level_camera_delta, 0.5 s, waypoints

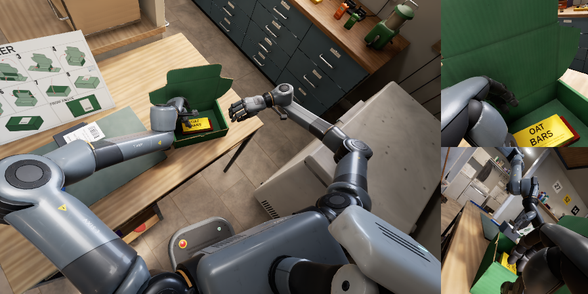R 219 746 484, -51 84 -16, -80 -54 -26, 26, tips 17 25 123, 25 68 124, 6 68 125, -14 68 121. L 9 721 457, 42 91 8, 23 -2 -97, 69, tips 17 -4 124, 27 -90 125, 6 -90 125, -16 -90 121. Base. Camera 1645, 18 89 41, 98 -20 0

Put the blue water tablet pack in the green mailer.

R499500500500500500500t500500500i500500500m500500500r500501500 L329488422497503514527t500514499i501487500m500486500r499487500 B500500500
